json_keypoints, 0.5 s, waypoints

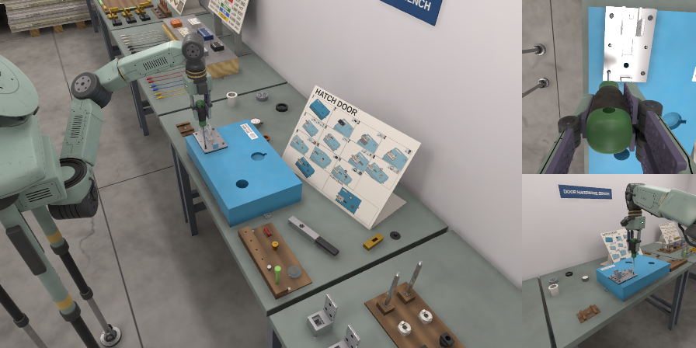R 696 182 261, 0 0 -100, 100 4 0, 30. Base. Camera 349 -979 1042, 33 67 -67, 89 -45 0
{"arm": {"points": [695.2, 181.8, 381.4, 670.7, 181.1, 261.3, 720.7, 183.2, 261.5]}, "base": [0.0, 0.0, 0.000]}

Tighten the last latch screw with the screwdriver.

{"arm": {"points": [694.3, 183.4, 381.4, 690.2, 192.3, 261.4, 699.0, 173.1, 261.5]}, "base": [0.2, 0.0, 0.000]}
